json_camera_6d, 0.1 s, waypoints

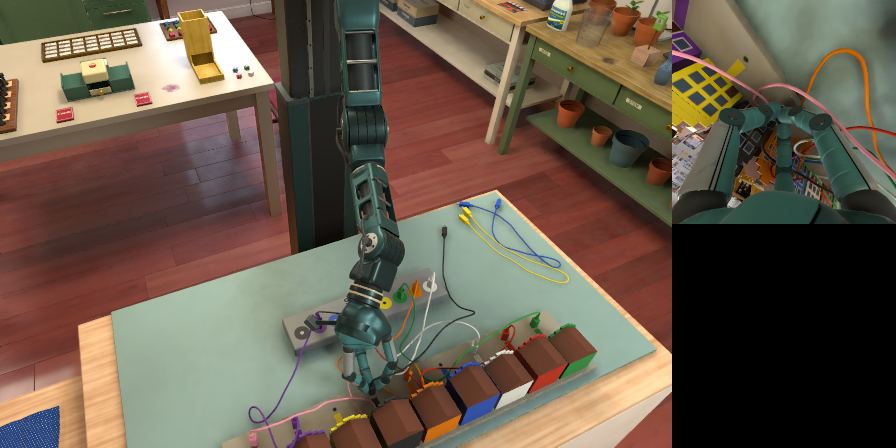R 60 285 873, 12 94 32, 68 -31 66, 1, tips 0 -13 152, 0 0 150, -12 7 151. Base. Camera 1708, 0 -72 -70
{"arm": {"position": [0.060, 0.285, 0.873], "rotation": [-0.723, -0.134, 0.678, 0.680, -0.313, 0.663], "gripper": 0.001, "thumb": [0.000, -0.013, 0.152], "index": [0.000, 0.000, 0.150], "middle": [-0.012, 0.007, 0.151]}, "base": [0.000, 0.000, 0.000]}

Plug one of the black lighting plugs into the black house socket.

{"arm": {"position": [0.059, 0.295, 0.880], "rotation": [-0.713, -0.157, 0.684, 0.686, -0.360, 0.633], "gripper": 0.008, "thumb": [0.000, 0.004, 0.143], "index": [-0.018, -0.011, 0.135], "middle": [0.010, -0.006, 0.138]}, "base": [0.000, 0.000, 0.000]}
